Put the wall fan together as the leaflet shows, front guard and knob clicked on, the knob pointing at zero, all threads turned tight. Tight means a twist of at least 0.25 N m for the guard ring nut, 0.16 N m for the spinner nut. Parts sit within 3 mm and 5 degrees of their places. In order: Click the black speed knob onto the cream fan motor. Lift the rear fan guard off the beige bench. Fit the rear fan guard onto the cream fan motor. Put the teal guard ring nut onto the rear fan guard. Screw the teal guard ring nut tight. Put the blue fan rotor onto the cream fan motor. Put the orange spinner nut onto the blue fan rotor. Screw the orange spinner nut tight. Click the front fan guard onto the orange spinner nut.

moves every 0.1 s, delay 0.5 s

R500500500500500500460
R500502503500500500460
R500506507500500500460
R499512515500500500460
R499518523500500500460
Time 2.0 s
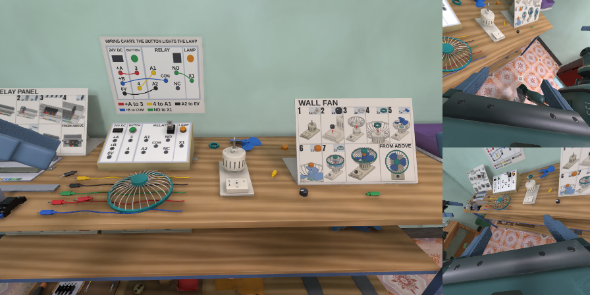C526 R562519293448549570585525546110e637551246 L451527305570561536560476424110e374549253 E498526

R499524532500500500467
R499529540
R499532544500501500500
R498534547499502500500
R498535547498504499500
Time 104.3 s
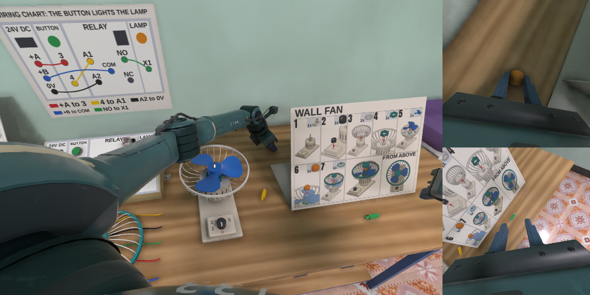C541 R609580306536579550582499443036e630546215 L555628403552582524543500410029e481565333 E534541

L492486497500499501500
L485476493499496501500
L480469489499492501500
L476466486498488502500
L475465484498485503500
L475466482498483503500
L474468479498483502500
L474471477498483502500
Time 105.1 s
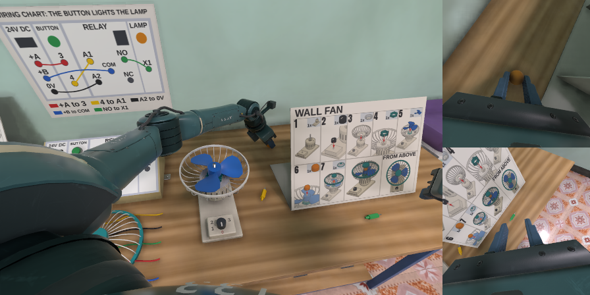C541 R609580306536579550582499443036e630546215 L549619399550582527548500412029e466561337 E534541

L474473476499482502500
L474475473499482502500
L473477471500482501500
L472480469500481501500
L472484468501481501500
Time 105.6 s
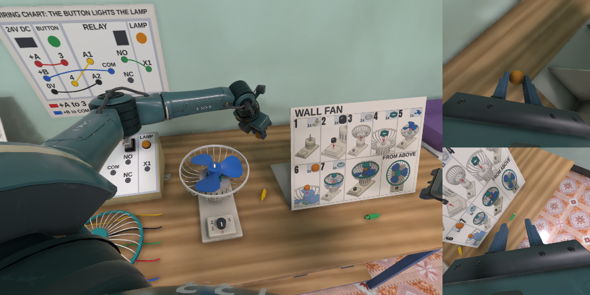C541 R609580306536579550582499443036e630546215 L535601388537585537572499431029e447552338 E534541

L473487467501482501500e485494496
L473490466501482500500e486495496
L472495465502482500500e490496497
L472499465503482500500
L473503467503483500500
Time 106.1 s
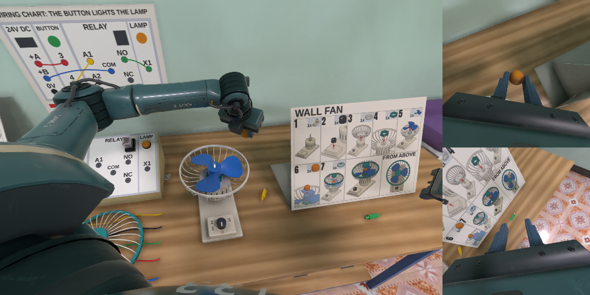C541 R609580306536579550582499443036e630546215 L519589370519585548593500462029e435547336 E534541

L475506471503485500500
L481507479502489500500
L489505486501493500500
L495503493501496500500
hold
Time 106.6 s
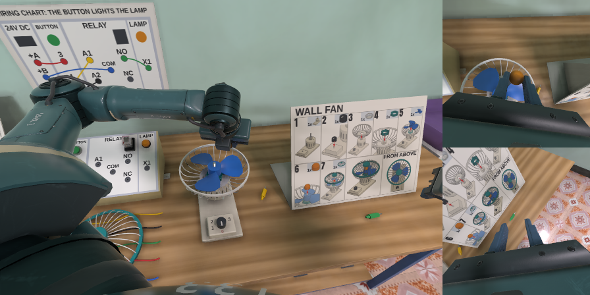C541 R609580306536579550582499443036e630545215 L506587353505583555600500490029e429546334 E534541

hold
hold
L500501500
L500502500
L499504500
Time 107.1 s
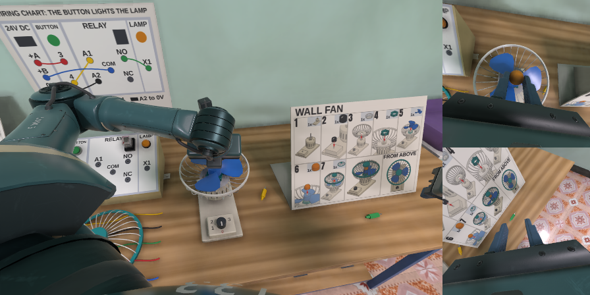C541 R609580306536579550582499443036e630545215 L500589346499582558600500502029e428547334 E534541

L499505500
L500505500499500499500
L500504500
L499504500
L499505500
L500505500
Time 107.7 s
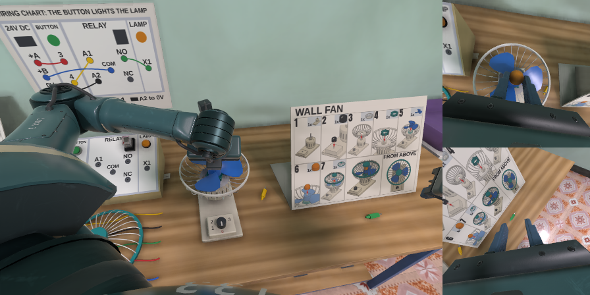C541 R609580306536579550582499443036e630545215 L499591346499582558600500502029e428548333 E534541

L500505500
L500505500
L500505500
L500504500
L500500500
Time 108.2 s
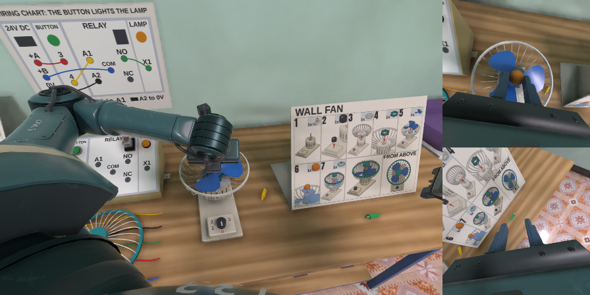C541 R609580306536579550582499443036e630545215 L499593346499582557600499503029e427549333 E534541

hold
hold
hold
hold
hold
L501500501500508500500
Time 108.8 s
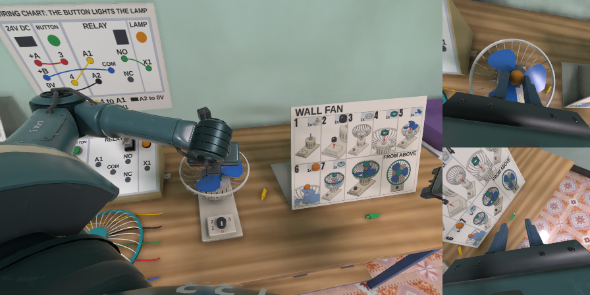C541 R609580306536579550582499443036e630545215 L499595346500582557600499502029e427550333 E534541

L501500501500516500500
L500500501500520500500
L500501501500520500500
L500501501500519500500
L500501502500519500500
L499501502500520500500
L499501502500518500500
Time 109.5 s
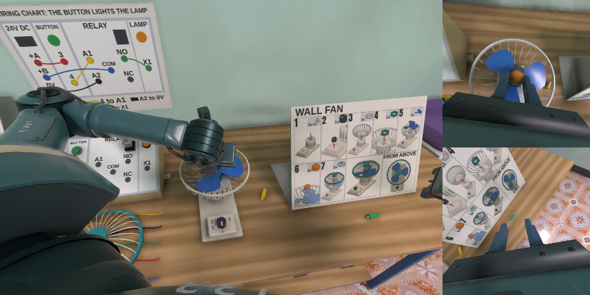C541 R609580306536579550582499443036e630545215 L500595346511582556599499483029e421547329 E534541

L500501502500510501500
L499501502500503500500
hold
hold
L500501502500499500517
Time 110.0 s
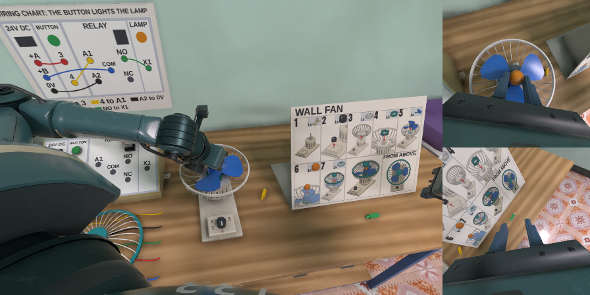C541 R609580306536579550582499443036e630545216 L500595346531582549586499449029e409543321 E534541

hold
hold
hold
hold
hold
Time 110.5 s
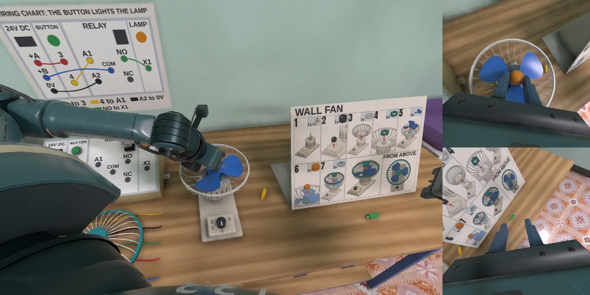C541 R609580306536579550582499443036e630545215 L500595346532582548584499446033e408542321 E534541

L500501499496499502500
L499502499491497505500
L499502501486494507500
L500502500481492510500
L500502499477492511500
L500501498476490511500e528498518
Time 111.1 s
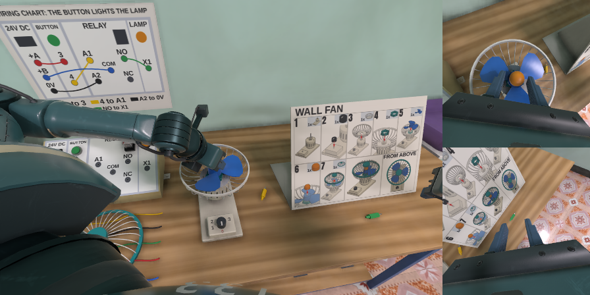C541 R609580306536579550582499443036e630545215 L500595346531582547585499447046e409542321 E534541

L500500498479484509500
L500499498483476507500
L500500498490466504500
L500500500496458502500
L500501500499453500500
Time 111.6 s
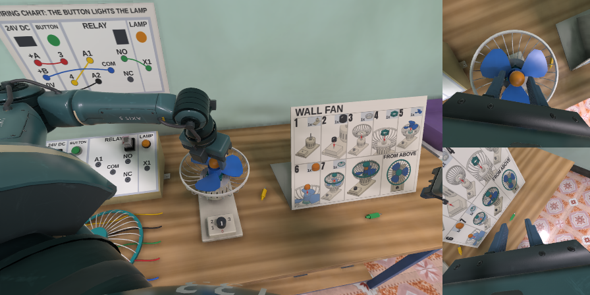C541 R609580306536579550582499443036e630546215 L499596346512597520591497458046e420543329 E534541

L500501500500450500500
L500500500500450500500
L500500500500450500500
L499500500500452501500
L500500500500456501500
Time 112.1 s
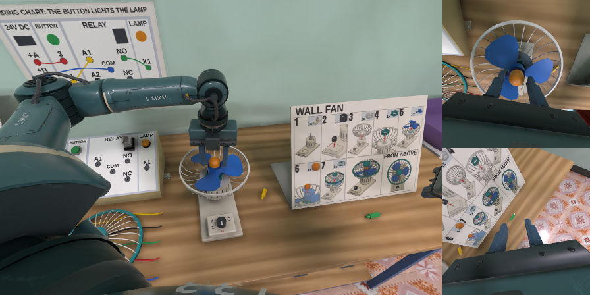C541 R609579306536579550582499443036e630545215 L499596345501600500596499527046e425544333 E534541

L500500500500466500500e500497500
L500500500500478500500
L500500500500489500500
hold
hold
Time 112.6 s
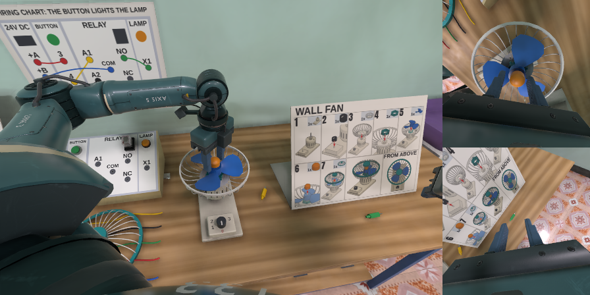C541 R609579306536579550582499443036e630545215 L499596345501600499538500592046e426545333 E534541

hold
L501499501
hold
hold
L500500500500500500460
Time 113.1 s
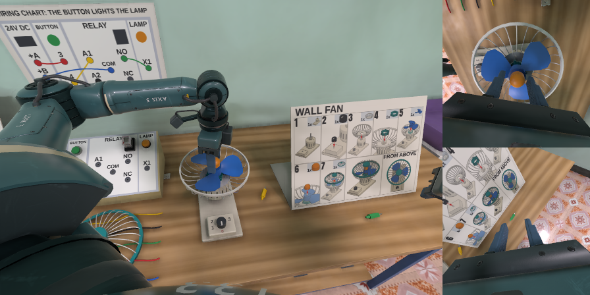C541 R609580306536579550582499443036e630545215 L499596345501600499518501598046e425545333 E534541

L500500500500500500460
L500500500500500500460
hold
hold
hold
L500500500500504500500
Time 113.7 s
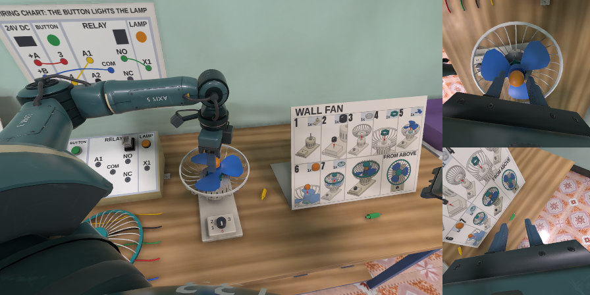C541 R609580306536579550582499443036e630545215 L499596346501600499518501598036e426544333 E534541

L500500500500523500500
L500500500500543500500
L500500500500552499500
L500500500500553499500
L500500500500554499500
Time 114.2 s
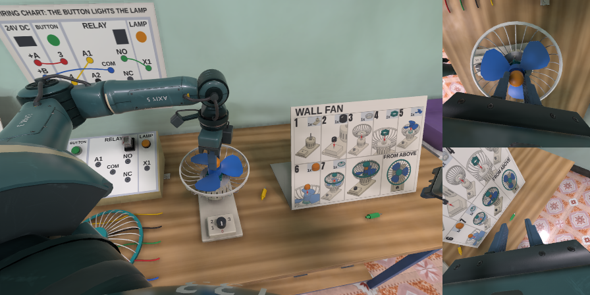C541 R609580306536579550582499443036e630545215 L499596346501600499520500598029e426544333 E534541

L500500500500555499500
L500500500500554499500e500497500
L500500500500554499500
L500500500499554499500
L500500500499554499500
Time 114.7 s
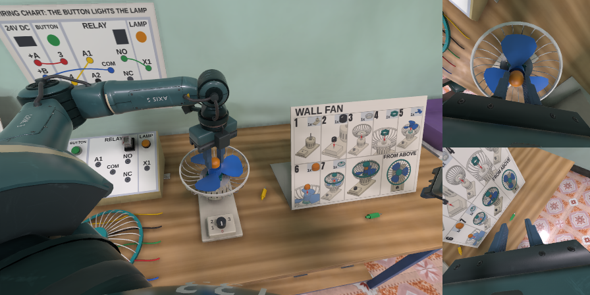C541 R609580306536579550582499443036e630545215 L499596346500600500590500543029e426545333 E534541

L500500500499554499500
L500500500499555499500
L500500500499555499500e499495500
L500500500499554499500
L500500500499554499500
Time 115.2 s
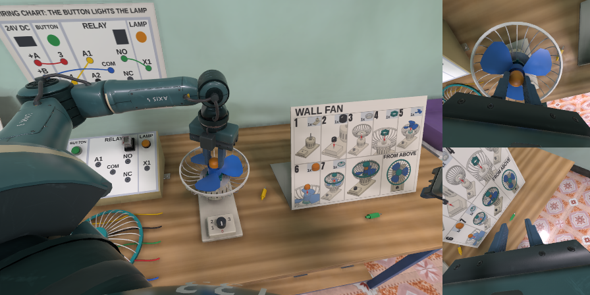C541 R609580306536579550582499443036e630545215 L499596346500600500578500437029e426544333 E534541

L500500500499554500500
L500500500499554500500
L500500500499554500500
L500500500499555500500
L500500500499554500500
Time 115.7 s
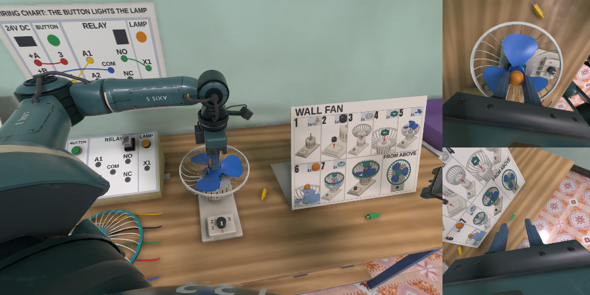C541 R609580306536579550582499443036e630545215 L499596346501600501497501400029e426543333 E534541

L500500500499554501500
L500500500499554501500e500495501
L500500500499554500500
L500500500499554500500
L500500500500555500500
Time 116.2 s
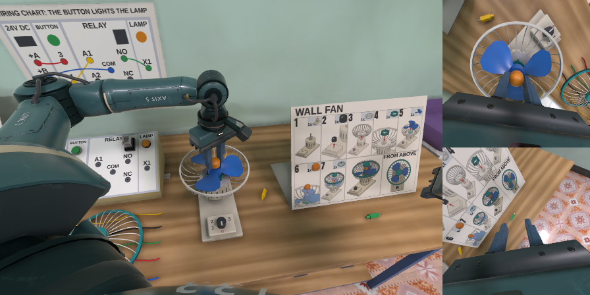C541 R609580306536579550582499443036e630545215 L499596346501600500409501460029e425543333 E534541

L500500500500555500500
L500500500500554500500
L500500500500550500500
L500500500500531500500
L500500500500511500500
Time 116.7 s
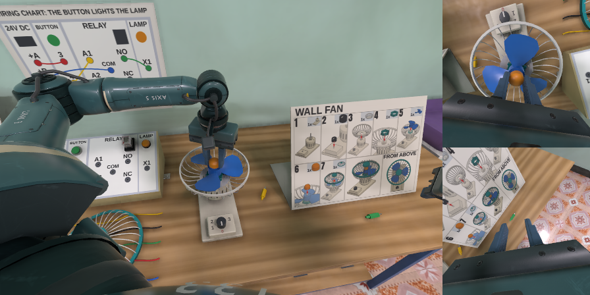C541 R609580306536579550582499443036e630545215 L499596346501600500418501558029e425542333 E534541

hold
hold
L500500500500500500510
hold
hold
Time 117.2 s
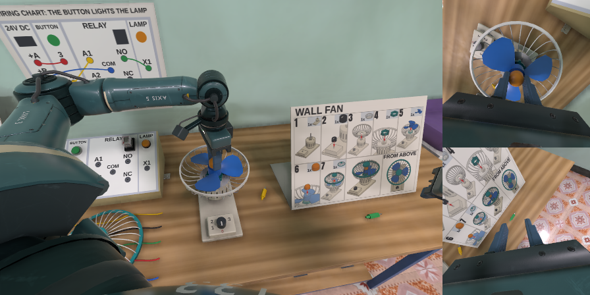C541 R609580306536579550582499443036e630545215 L499596346501600500463500593029e426543333 E534541

hold
hold
L500501500
L500501500500496500500
L500501500500479500500
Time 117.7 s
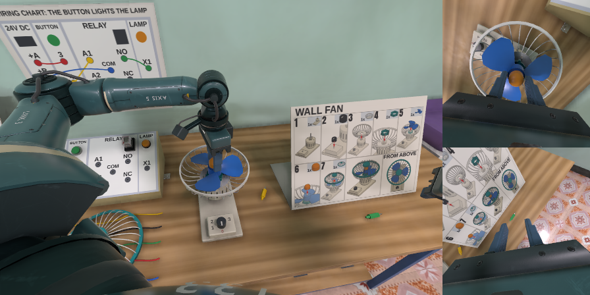C541 R609580306536579550582499443036e630545215 L499597346501600500463500593039e426543333 E534541

L500500500500460500500
L500500500500451501500e502498501
L500500499500449501500
L500500500500449500500
L500500500500450500500
L500500500500449500500
L500500500500449500500
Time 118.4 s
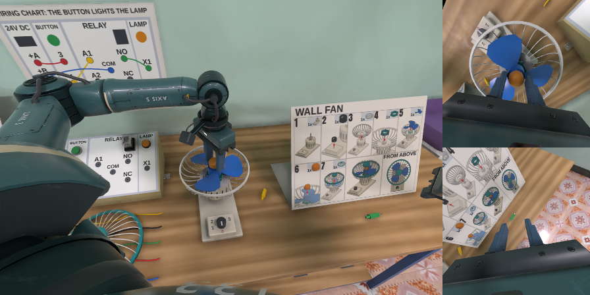C541 R609580306536579550582499443036e630545215 L499597346500600500423500564039e426543333 E534541

L500500500500449500500
L500500500501449501500e501498501
L500500500501449501500
L500500500500450500500
L500500500500450500500
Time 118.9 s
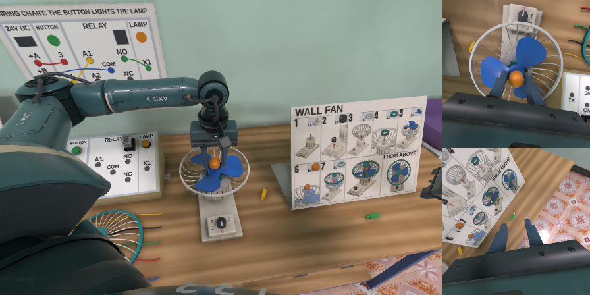C541 R609580306536579550582499443036e630545215 L500597346501600499407501464039e426544333 E534541

L500500500500449500500
L500500500500449500500
L500500500500449500500e500497500
L500500500501449501500
L500500500501449501500
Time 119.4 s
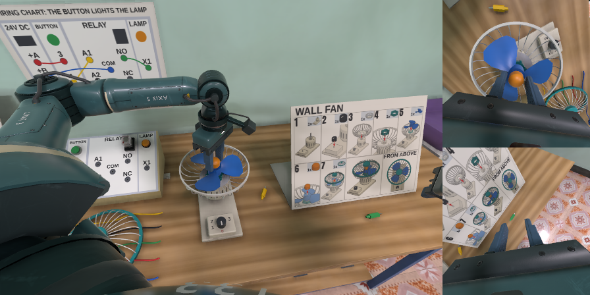C541 R609579306536579550582499443036e630545215 L500596346501600500475500403039e426543333 E534541

L500500500500449500500
L500500500500449500500
L500500500500450500500
L500500500500449500500
L500500500500449501500
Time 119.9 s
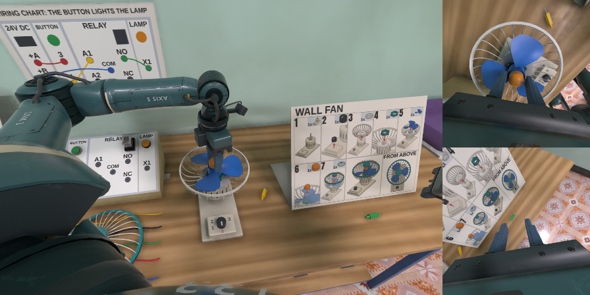C541 R609580306536579550582499443036e630545215 L500597346501600500566500425039e426543333 E534541

L500500500500451501500
L500500500501461500500e500498500
L500500500501473500500
L500500500500486500500
hold
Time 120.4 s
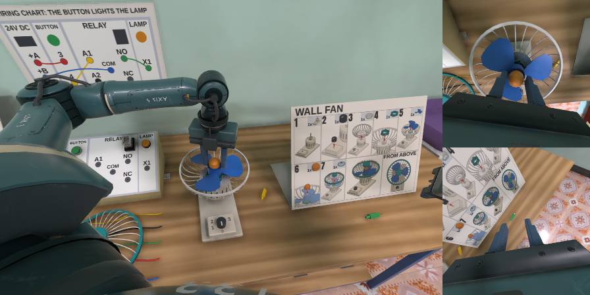C541 R609580306536579550582499443036e630545215 L500597346501600499600499510039e426545333 E534541

hold
L500500500500500500462
hold
hold
hold
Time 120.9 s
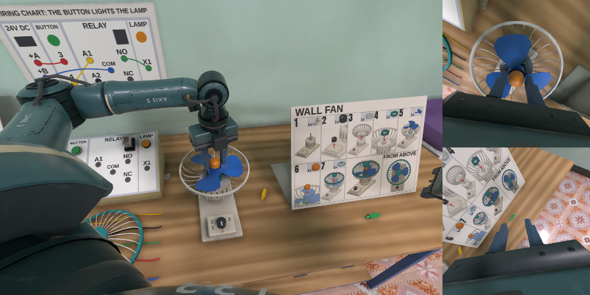C541 R609580306536579550582499443036e630545215 L499597346501600500590499543039e426544333 E534541

L500500500500504500500
L500500500500522500500
L500500500500542500500
L500500500500551500500
L500500500500552500500
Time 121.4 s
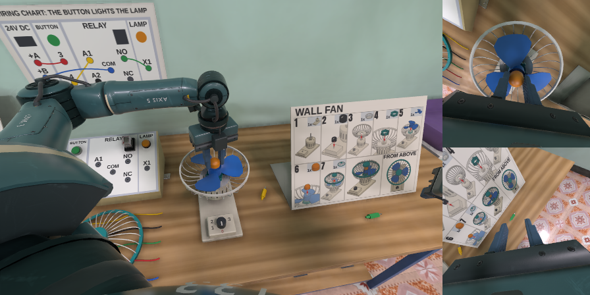C541 R609580306536579550582499443036e630545215 L499597346501600500590499543029e426545333 E534541

L500500500499553500500
L500500500499553500500e501496501
L500500500499553499500
L500500500499553499500
L500500500499552499500
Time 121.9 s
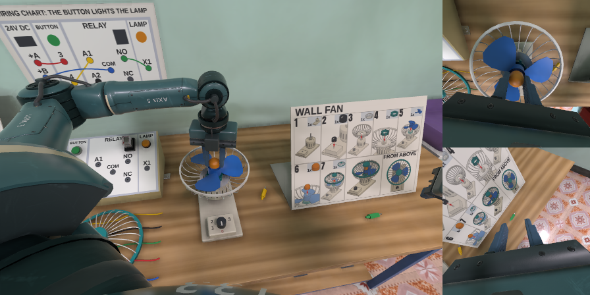C541 R609580306536579550582499443036e630545215 L499597346500600500593500464029e426545333 E534541

L500500500499553499500
L500500500499553499500
L500500500499553499500
L500500500499553500500e499497500
L500500499499553500500
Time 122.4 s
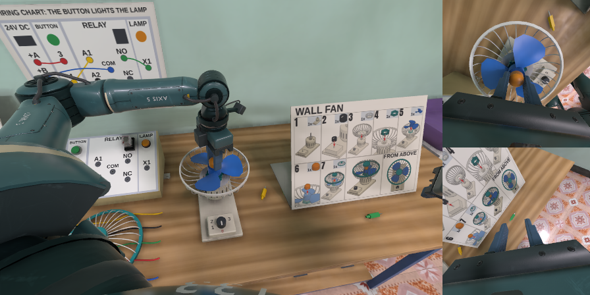C541 R609579306536579550582499443036e630545215 L499597346500600500530500405029e426543333 E534541

L500500499499553500500
L500500499499553500500
L500500499499552500500
L500500499499553500500
L500500499499553500500
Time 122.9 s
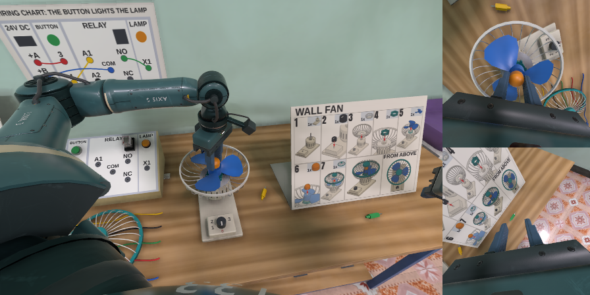C541 R609580306536579550582499443036e630545215 L499597346501600501428501430029e426543333 E534541

L500500499499553501500e501497501
L500500499499553501500
L500500499499553501500
L500500499499553501500
L500500499499549500500
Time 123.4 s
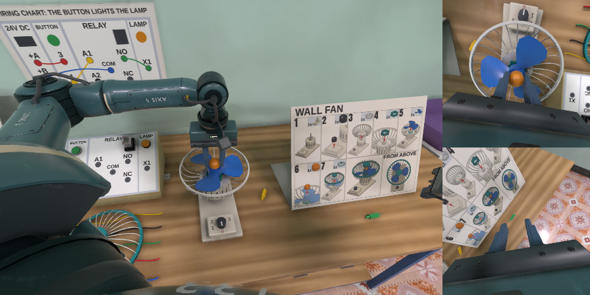C541 R609580306536579550582499443036e630545215 L499597346501600501402501522029e425544332 E534541

L500500500500531500500
hold
hold
hold
L500500500500500500510
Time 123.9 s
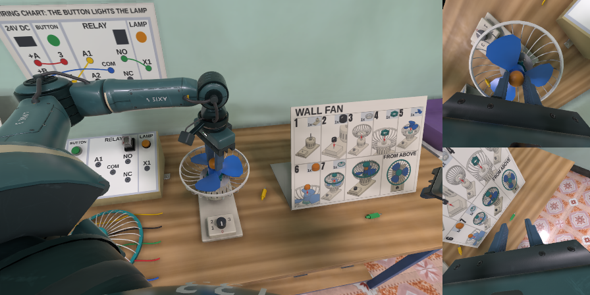C541 R609580306536579550582499443036e630545215 L500597346501600500459500591029e426543333 E534541

L500500500500500500509
hold
hold
hold
hold
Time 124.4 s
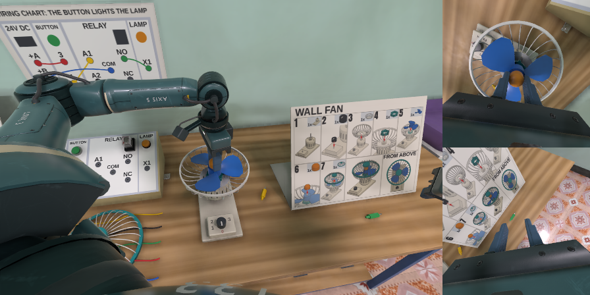C541 R609580306536579550582499443036e630545215 L500597346501600500463500593034e426543333 E534541

L500499500500489500500
L500499500500468500500
L500500499500454500500e499497500
L500500500500450501500
L500500500500450501500
L500500500500449500500
L500500500500449500500
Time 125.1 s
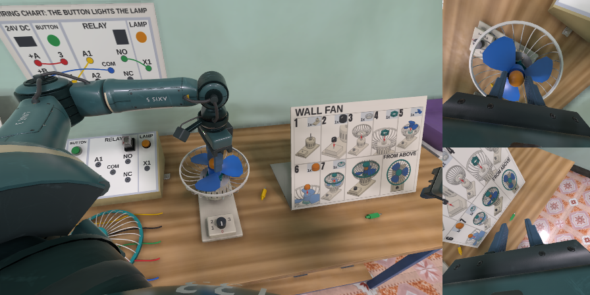C541 R609580306536579550582499443036e630545215 L499597346501600500444501583038e426543333 E534541

L500500500500450500500
L500500500500449500500
L500500500501449500500
L500500500501450501500e499499500
L500500500500450500500
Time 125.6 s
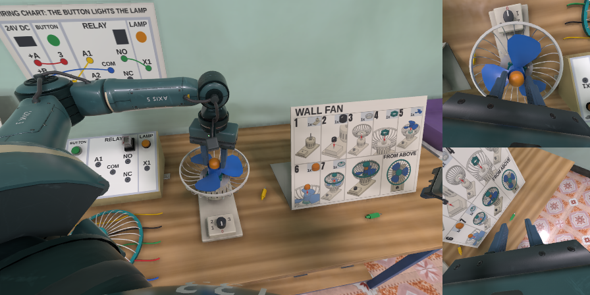C541 R609580306536579550582499443036e630545215 L499597346501600500400501502038e426543333 E534541

L500500500500449500500
L500500500500449500500
L500500500500449500500
L500500500500450500500e499498500
L500500500500450501500
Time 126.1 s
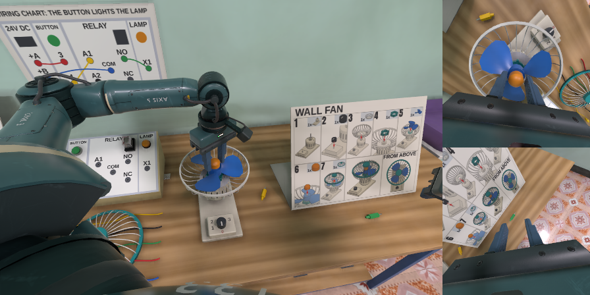C541 R609580306536579550582499443036e630546215 L500597346501600500440500420038e426544333 E534541

L500500500500449501500
L500500500500449500500
L500500500501450500500
L500500500501450501500
L500500500500449501500e502499501
